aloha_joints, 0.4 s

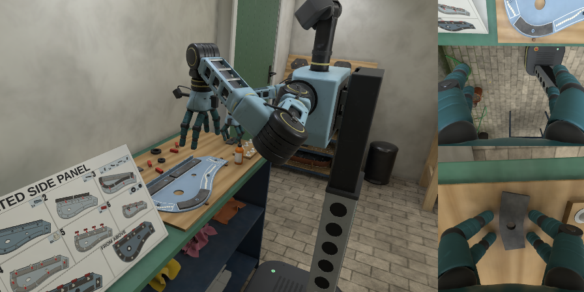R joints 59 53 -74 92 -109 82 40, 486 -272 848, 0 0 -100, -100 2 0, 47, tips 18 -31 131, 19 32 131, -19 32 131, -19 -31 131. L joints 104 107 -73 130 -73 115 -63, 272 410 1123, 0 0 -100, 0 -100 0, 112, tips 19 66 131, 19 -66 131, -19 -66 131, -19 66 131. Torso joints 724. Base. Camera -156 1131 1444, 42 -82 -38, -88 -47 5
[1.817, 1.869, -1.282, 2.274, -1.270, 2.013, -1.108, 1.00, 0.019, 0.066, 0.131, 0.019, -0.066, 0.131, -0.019, -0.066, 0.131, -0.019, 0.066, 0.131, 1.022, 0.922, -1.283, 1.613, -1.897, 1.427, 0.692, 0.42, 0.018, -0.031, 0.131, 0.019, 0.032, 0.131, -0.019, 0.032, 0.131, -0.019, -0.031, 0.131, 0.724, 0.000, 0.000, 0.000]

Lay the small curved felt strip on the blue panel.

[1.816, 1.863, -1.283, 2.270, -1.271, 2.012, -1.106, 1.00, 0.019, 0.066, 0.131, 0.019, -0.066, 0.131, -0.019, -0.066, 0.131, -0.019, 0.066, 0.131, 1.017, 0.915, -1.286, 1.603, -1.904, 1.417, 0.688, 0.24, 0.018, -0.025, 0.131, 0.019, 0.027, 0.131, -0.019, 0.024, 0.131, -0.019, -0.025, 0.131, 0.724, 0.000, 0.000, 0.000]
